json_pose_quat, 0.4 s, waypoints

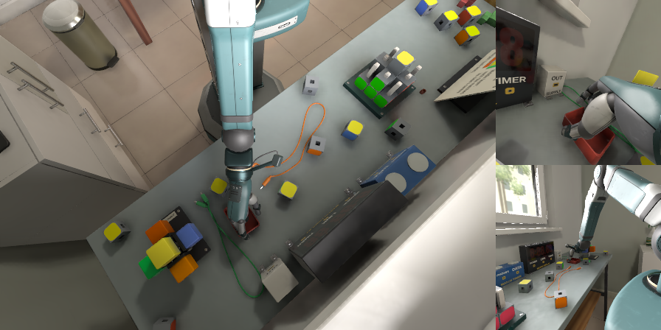R 682 -197 39, 53 13 -84, 66 -68 31, 37, tips 15 11 125, 15 82 125, 6 44 74. Camera 686 -197 639, -25 7 -97, 34 94 -2
{"arm": {"position": [0.682, -0.197, 0.039], "rotation": [0.050, 0.873, 0.396, 0.280], "gripper": 0.037, "thumb": [0.015, 0.011, 0.125], "index": [0.015, 0.082, 0.125], "middle": [0.006, 0.044, 0.074]}}

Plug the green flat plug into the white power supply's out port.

{"arm": {"position": [0.681, -0.214, 0.035], "rotation": [0.053, 0.877, 0.387, 0.279], "thumb": [0.015, 0.011, 0.124], "index": [0.015, 0.083, 0.125]}}
